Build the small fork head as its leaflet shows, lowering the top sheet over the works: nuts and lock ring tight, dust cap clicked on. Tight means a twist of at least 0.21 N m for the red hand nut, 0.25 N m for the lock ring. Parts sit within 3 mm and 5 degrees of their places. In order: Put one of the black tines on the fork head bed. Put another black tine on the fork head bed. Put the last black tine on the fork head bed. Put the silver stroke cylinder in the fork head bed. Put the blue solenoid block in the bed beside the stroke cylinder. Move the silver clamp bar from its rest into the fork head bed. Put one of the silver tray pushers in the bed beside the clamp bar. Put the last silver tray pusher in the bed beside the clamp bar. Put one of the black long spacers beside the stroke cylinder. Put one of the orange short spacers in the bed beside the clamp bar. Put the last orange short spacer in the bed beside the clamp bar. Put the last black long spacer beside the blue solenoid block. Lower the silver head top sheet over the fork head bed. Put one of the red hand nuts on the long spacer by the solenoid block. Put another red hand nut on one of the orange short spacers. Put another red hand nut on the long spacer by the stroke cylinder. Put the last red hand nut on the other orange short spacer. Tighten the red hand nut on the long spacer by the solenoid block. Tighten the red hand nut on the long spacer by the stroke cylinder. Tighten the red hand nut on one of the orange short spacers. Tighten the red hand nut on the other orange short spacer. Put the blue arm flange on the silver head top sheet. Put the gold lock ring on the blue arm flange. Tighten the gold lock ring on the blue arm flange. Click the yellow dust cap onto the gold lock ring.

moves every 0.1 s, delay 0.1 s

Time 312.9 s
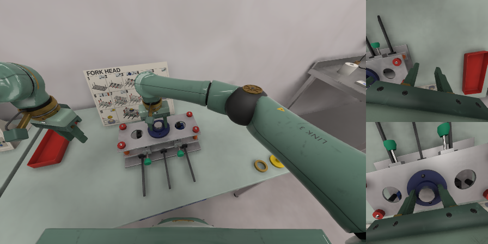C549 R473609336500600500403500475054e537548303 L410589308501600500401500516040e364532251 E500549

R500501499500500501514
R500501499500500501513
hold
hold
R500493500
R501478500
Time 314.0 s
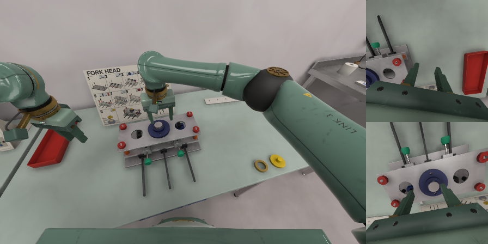C549 R481593333499600501403499475067e549538306 L410589308501600500401501516040e364532251 E500549

R556494484e559497498
R556498484
R556500484
R557501484
R557501484
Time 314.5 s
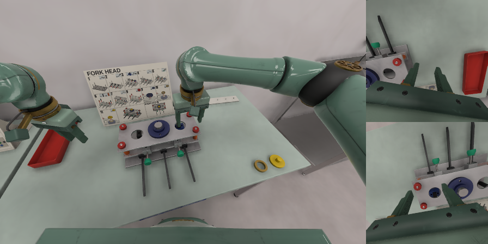C549 R513590324499600500403499475073e585536302 L410590308501600500401501516040e364532251 E500549

R556500484500500499500
R556500484e551504473
R557500484
R557501484
R557501484
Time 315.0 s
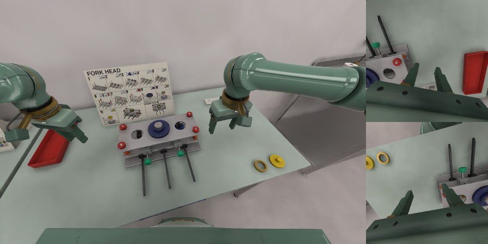C549 R542590316499600501403499475073e612537287 L410590308501600500401501516040e364532251 E500549

R556501484
R556503484
R556507484
R552516485
R547528487
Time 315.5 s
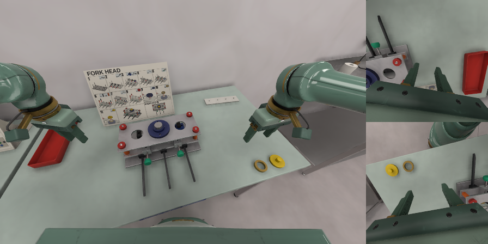C549 R571593307499600501403499475073e631540262 L410590308501600500401501516040e364532251 E500549

R539539489
R529547492
R520551495
R513553496
R507547497
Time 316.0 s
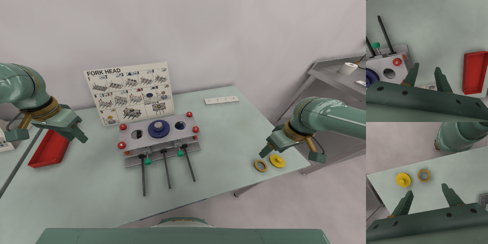C549 R587616303499600500403499475073e635547250 L410590308501600500401501516040e364532251 E500549

R503536499
R501523500
R500510500
hold
hold
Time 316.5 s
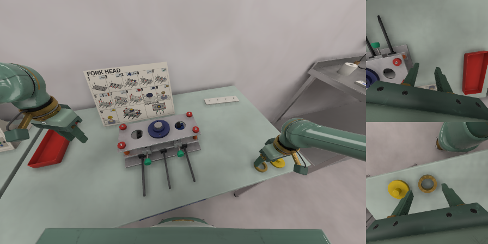C549 R589630302500600500403500475073e634550252 L410590308501600500401500516040e364532251 E500549

hold
R499507498
R498514497
R499517497
R500515498499501500500
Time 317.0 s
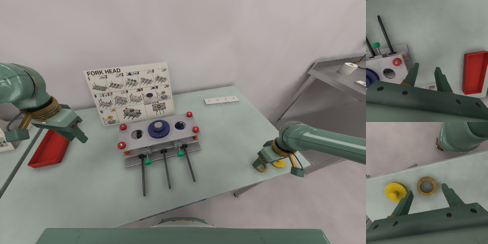C549 R588634301500600500403500475073e633552252 L410590308501600500401500516040e364532251 E500549

R500512499
R499508500
R500504500
hold
hold
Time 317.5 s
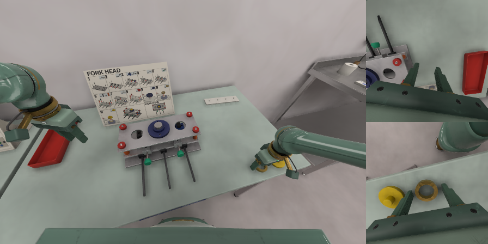C549 R588638301500600499403500476073e633553254 L410590308501600500401500516040e364532251 E500549

R500500499501500500460
R500500499501500500460
R500499499500500500460
R500499500500500500490
R500497500500500500490
R500488500500500500490
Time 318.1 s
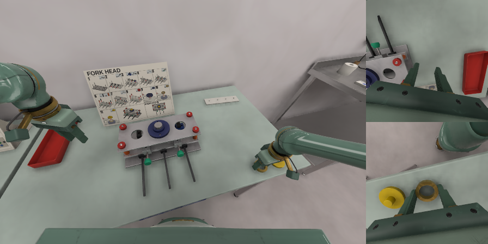C549 R588638301500600500403500475052e633553253 L410590308501600500401500516040e364532251 E500549

R500477500
R500473500
R500475500
R500485500
hold
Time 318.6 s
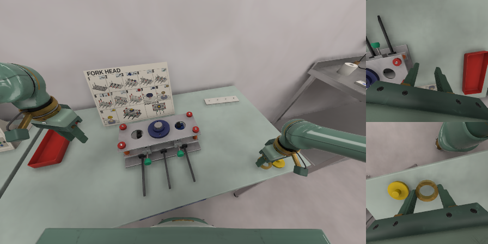C549 R588627301500600500403500475052e634549251 L410590308501600500401500516040e364532251 E500549

hold
R499488500500490500500
R498476500500479500500
R494466501500471500500
R490463503499466499500
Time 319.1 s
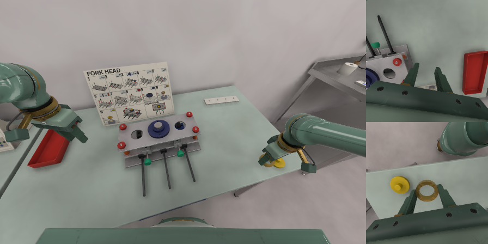C549 R588621301499600500410500457052e635547250 L410590308500600500401500516040e364532251 E500549

R483463505500464499500
R476466507500462500500
R470472508499462500500e490495528
R465479510499463500500
R462486511500463500500
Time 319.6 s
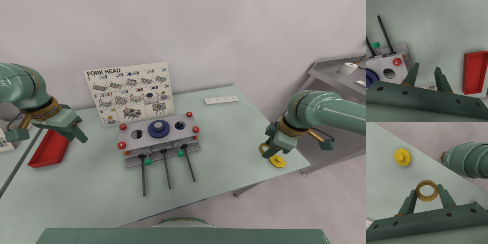C549 R576603305500600500457500410052e630545262 L410590308500600500401500516040e364532252 E500549

R461492511500463500500
R460495512500464500500
R459497512500464501500
R459499511500463501500
R459500511501463500500
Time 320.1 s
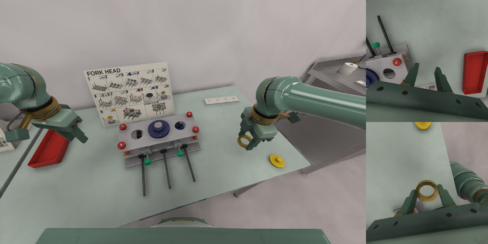C549 R555600311500600499524499403052e617548281 L410590308500600500401500516040e364532251 E500549

R459500511501464500500
R460499511500463501500
R460499511500463501500
R460500511500464501500
R459500511501463501500
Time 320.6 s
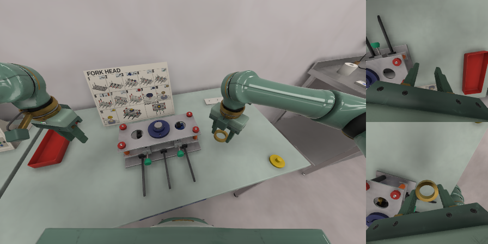C549 R536600317501600499576499435052e602551293 L410590308500600500401500516040e364532251 E500549

R460500511501464501500
R460500511501463500500
R460499511500463500500e458513511
R459499512500463501500
R459500512500464501500
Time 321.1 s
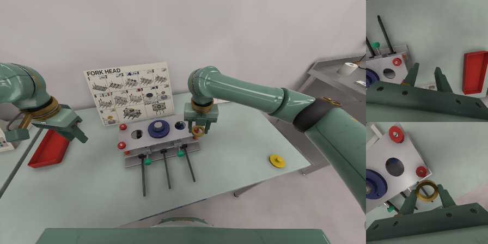C549 R512601324501600498600499505052e576558302 L410590308500600500401500516040e364532251 E500549

R460500511501463501500
R460500511501463501500
R460499512501464501500
R461500512501464501500
R461500511501464501500e451508491
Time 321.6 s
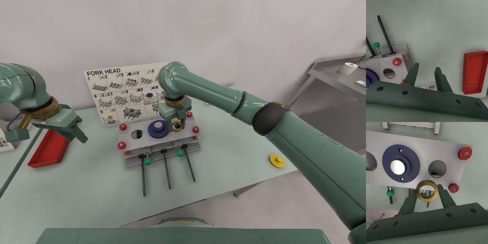C549 R490601331501600499574500567052e551562303 L410590308500600500401500516040e364532251 E500549

R463500511501466500500e452504489
R469500509501476500500e462495492
R477499507501486501500e475489496
R488499504501494501500e488492498
Re498498499
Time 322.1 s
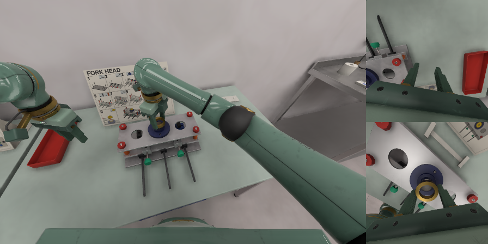C549 R474600335501600499537501593052e534559299 L410589308500600500401500516040e364532251 E500549

hold
hold
hold
hold
R501502500501500500500
R501505500
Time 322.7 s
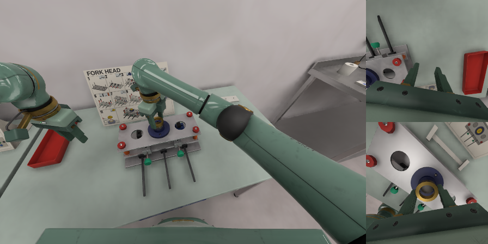C549 R473601336501600500537500593052e534560299 L410589308501600500401501516040e364532251 E500549

R500507500
R500507500
R500507500
R501506500
R500504500
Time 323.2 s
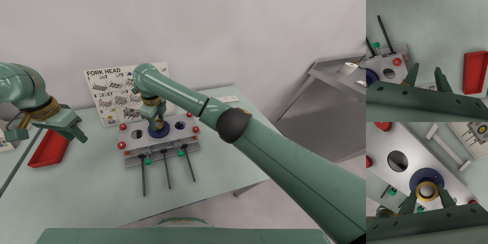C549 R473604336501600500537500593052e534562298 L410589308501600500401500516040e364532251 E500549

hold
hold
R501503500500513500500
R501503500500529500500
R501503501500543500500
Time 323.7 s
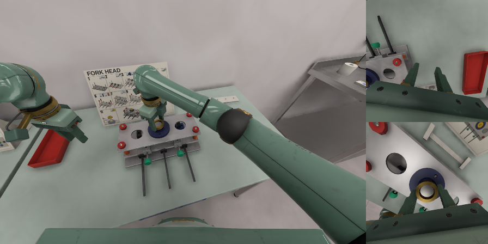C549 R473605336500600501554499584052e535562299 L410589308501600500401500516040e364532252 E500549

R501503501500552499500
R500503500500557499500
R500503500500558500500
R500503500499557501500
R501503500499557501500
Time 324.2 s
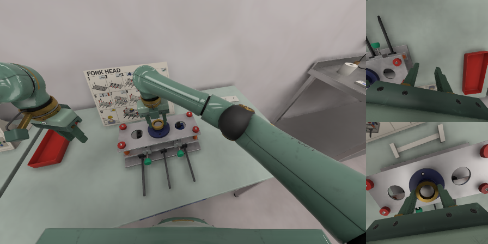C549 R473605336500600502600500501052e535559300 L410589308500600500401500516040e364532252 E500549

R500503500499558500500
R500503500499558500500
R500503500500557501500
R500503500500558501500
R500503500500557501500
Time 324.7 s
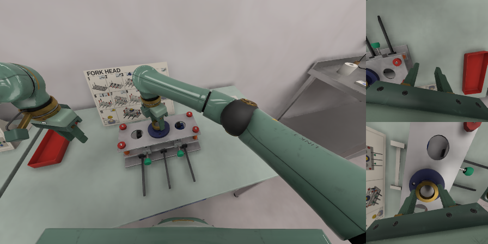C549 R473605336501600502560501420052e536556301 L410589308500600500401500516040e364532252 E500549

R500503500500557501500
R500503500500558501500
R500503501500558502500
R500503501500557502500
R500503501501558501500
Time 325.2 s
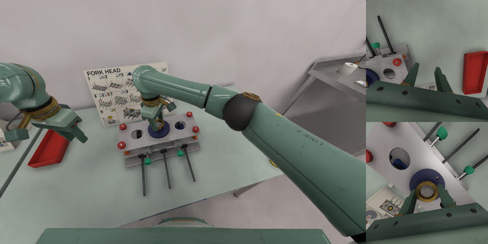C549 R474605336501600500452501412052e537552302 L410589308500600500401500516040e364532252 E500549

R500503501501558500500
R500503501501557501500
R500503501501557501500
R500503501501558501500
R500503501501557500500e501489501
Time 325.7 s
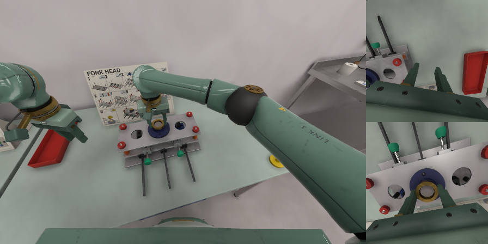C549 R473605336500600500400500498052e537547303 L410589308500600500401500516040e364532252 E500549

R500503501501557500500
R500504501501557500500
R500504500501557500500
R500504500501549500500
R500503500501538500500
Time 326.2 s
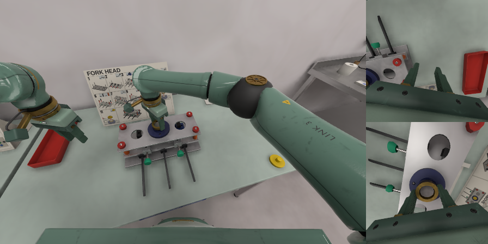C549 R473605336500600500443500583052e537542303 L410589308500600500401500516040e364532251 E500549

R500503500501521500500
R500503500501508500500
hold
hold
R500501501501500500514
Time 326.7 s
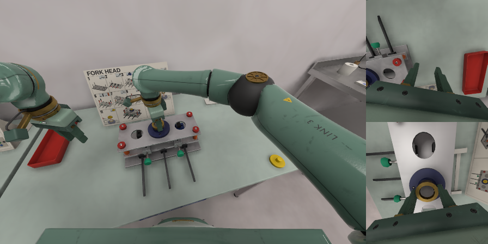C549 R474605336500600500460500592052e537541303 L410589308501600500401500516040e364532251 E500549

R500500501501497500513
R500499501501484500500
R500498499500469500500
R501499499500456499500
R501500499500448499500
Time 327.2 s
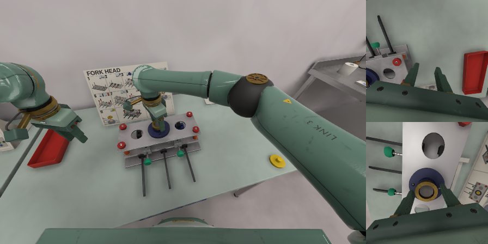C549 R474605336501600501427500568065e537543303 L410589308501600500401500516040e364532251 E500549

R501499500500444500500
R500499500500443500500
R500499500500443499500
R500500499500443499500
R500500500500443500500
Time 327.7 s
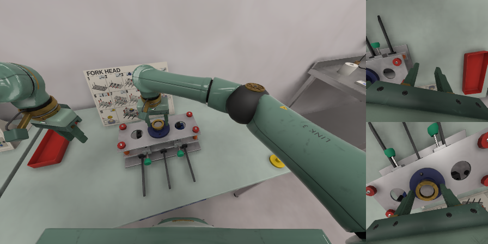C549 R474604336501600501404501471065e538548303 L410589308501600500401501516040e364532251 E500549

R501500500500444500500
R501499500500444499500
R500499500500444499500
R499500499500444499500
R500500499500443500500
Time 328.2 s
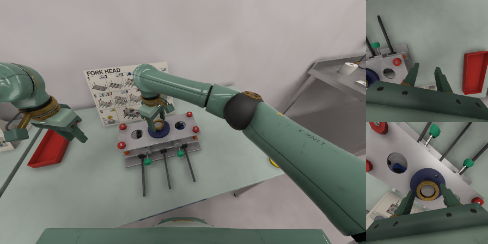C549 R474604336501600501476501403065e537553302 L410589308501600500401501516040e364532251 E500549

R500500499500443500500
R500500500500443499500
R500500500500443499500
R500500500500444500500
R501500500500444500500
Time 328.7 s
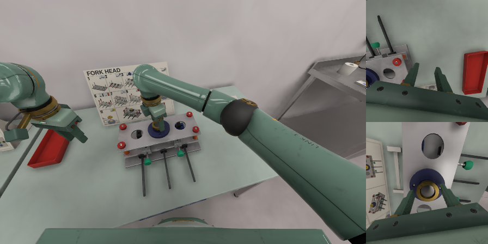C549 R474604336500600500572500431065e536557300 L410589308501600500401501516040e364532251 E500549

R501499499500444500500
R500499499500444500500
R499500499500443500500
R500500500500444499500
R500500500500444500500
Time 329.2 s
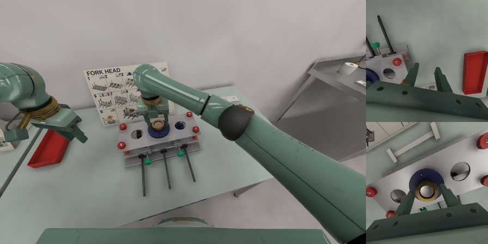C549 R474604336501600500596499527065e534560299 L410589308501600500401501516040e364532251 E500549

R500499499500443500500
R501500499500443500500
R501500500500443500500
R500499500500445500500
R500500499500451500500
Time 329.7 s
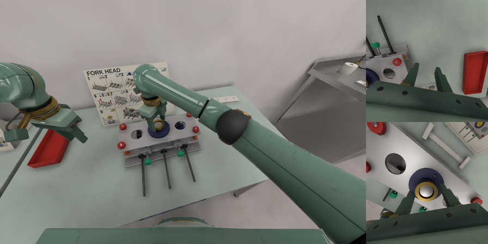C549 R474604336501600500525500597065e533563298 L410589308501600500401501516040e364532251 E500549

R500500499500460500500
R500500500500476500500
R500499500
hold
hold
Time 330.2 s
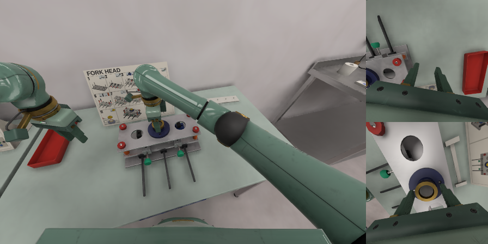C549 R474604336500600500487500599065e533564297 L410589308501600500401501516040e364532251 E500549

R500499499500500500460
R500500499500500500460
R500500500500500500460
R501500501501501500490
R501500501501503500490
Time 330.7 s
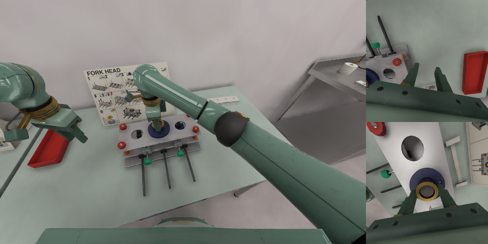C549 R473604336500600500487500599053e533564297 L410589308501600500401500516040e364532251 E500549

R501500501501516500490
R501500501501532500500
R501500501501546500500
R501500501501553500500
R501500501501556500500
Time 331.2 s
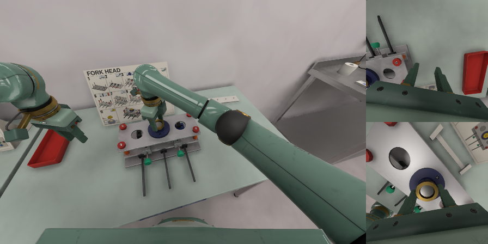C549 R473604336500600500546500589053e534562298 L410589308501600500401501516040e364532251 E500549

R501500501501557500500
R501500501501557500500
R501500501501557500500
R501500501501557500500
R500500501501557499500
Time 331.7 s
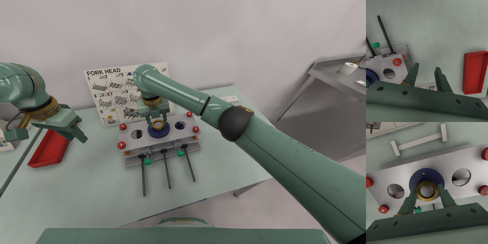C549 R474604336500600500600500505053e535560300 L410589308501600500401501516040e364532251 E500549

R500500501501558500500
R500500501501557500500
R501500501500558500500
R501500501500558500500
R500500501500557500500
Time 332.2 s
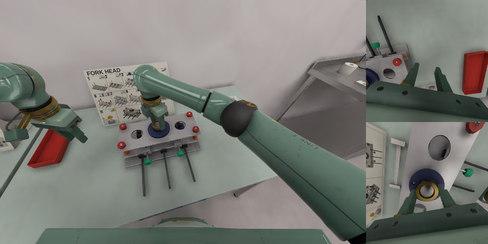C549 R474605336500600500554500416053e536556301 L410589308501600500401500516040e364532251 E500549

R500500501501557500500
R500500501501557500500
R500500501501557500500
R500500501501557500500
R500500501501557500500
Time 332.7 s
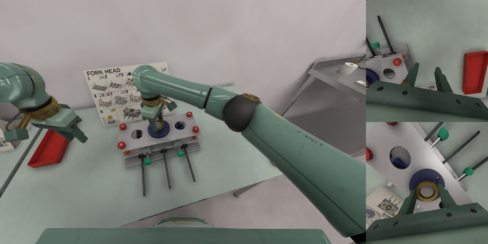C549 R474605336501600500455500411053e537553302 L410589308500600500401500516040e364532251 E500549

R500500501501558500500
R500500501501557500500
R500500501501557500500
R501500501501557500500
R501500501501557500500
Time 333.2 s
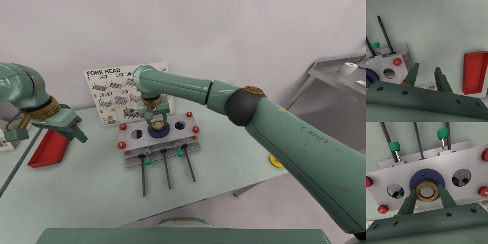C549 R474605336500600500400500494053e537548303 L410589308501600500401500516040e364532251 E500549

R501500501501557500500e500486502
R501500501501557500500
R501500501501556499500
R501500501501551499500
R501500501501542500500
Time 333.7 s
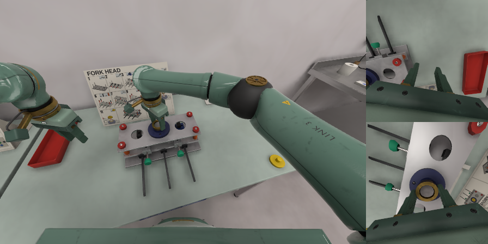C549 R474605336500600500441500581053e537542303 L410589308501600500401501516040e364532251 E500549

R501500501501524500500
R501500501501509500500
hold
hold
R501500501501500500514
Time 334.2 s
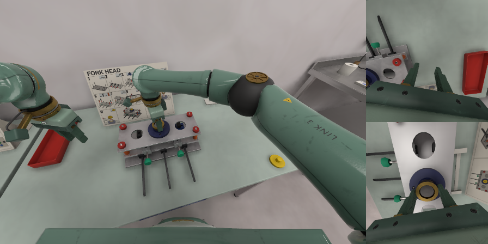C549 R474605336500600500460500592053e537541303 L410589308501600500401501516040e364532251 E500549

R501500501501500500511
R500499500500497500500
R500499499500484500500
R500500499500468500500
R500500500500455500500
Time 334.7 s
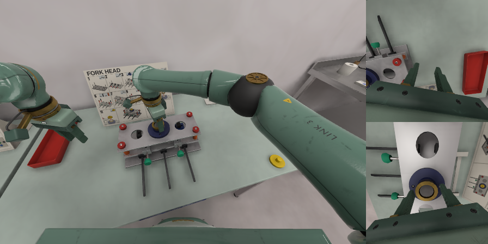C549 R474605336500600501440500580064e538542303 L410589308501600500401501516040e364532251 E500549

R500500500500448500500
R500500500500445499500
R501500499500444499500
R500499499500444500500
R500500500500443500500
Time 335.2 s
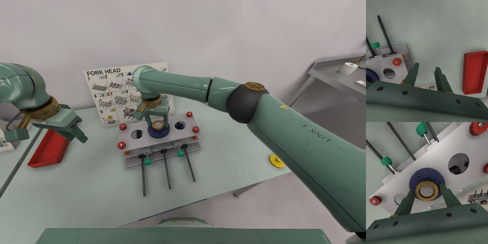C549 R474605336500600501400500492064e538548303 L410589308501600500401501516040e364532251 E500549

R500500500500443499500
R501500500500444499500
R500500499500444500500
R500499500500443500500
R500499500500443499500
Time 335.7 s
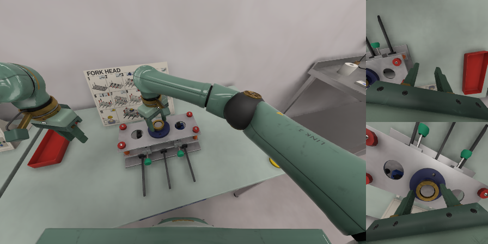C549 R474605336500600501457501410064e537553302 L410589308501600500401501516040e364532251 E500549

R500500499500444499500
R500500499500444500500
R500500500500443500500
R500500500500443500500
R500500499500443499500
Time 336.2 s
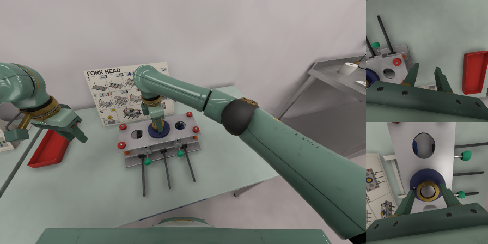C549 R473605336500600500556500417064e536557301 L410589308501600500401500516040e364532251 E500549

R500499499500444499500
R501499500500444500500
R501500500500444500500
R500500500500443500500
R500500499500443500500
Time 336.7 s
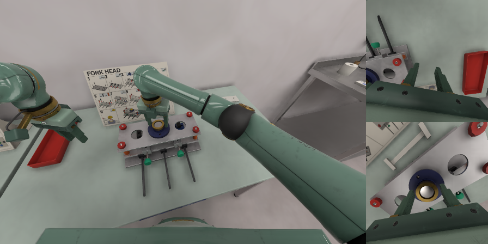C549 R474605336501600500600499507064e534560299 L410589308501600500401500516040e364532251 E500549

R500500499500444500500
R500499499500444500500
R500499499500443500500
R501500500500443500500
R501500500500445500500
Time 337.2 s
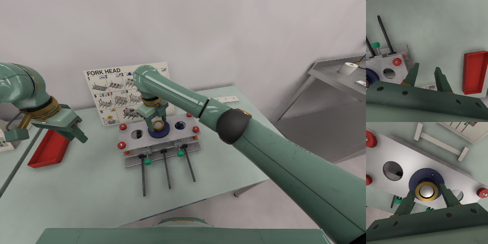C549 R474605336500600500544499590064e534563298 L410589308501600500401501516040e364532251 E500549

R500500500500451500500
R500499499500460500500
R500499499500477500500
R500500500500491500500
R500500500
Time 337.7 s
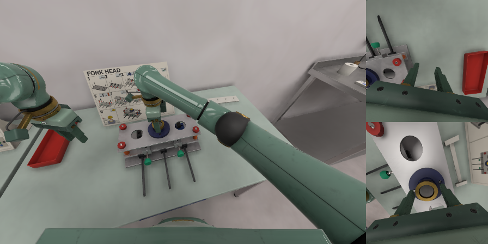C549 R474605336500600500487500599064e533564297 L410589308501600500401501516040e364532251 E500549

hold
R501499499500501500460
R501499500500501500460
R500500500500500500460
R500500501501500500490
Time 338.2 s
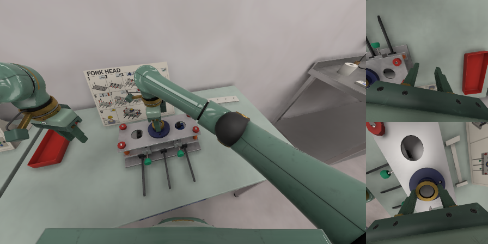C549 R474605336500600500487500599052e533564298 L410589308501600500401500516040e364532252 E500549

R500500501501503500490
R500500501501516500490
R500500501501532500500
R500500501501545500500
R500500501501553500500
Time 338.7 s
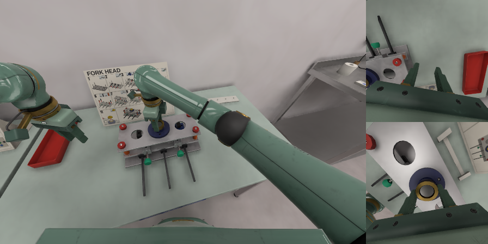C549 R474605336500600500527500596052e533563298 L410589308501600500401500516040e364532251 E500549

R500500501501557500500
R500500501501558500500
R500500501501558500500
R500500502501558499500
R500500502501557499500
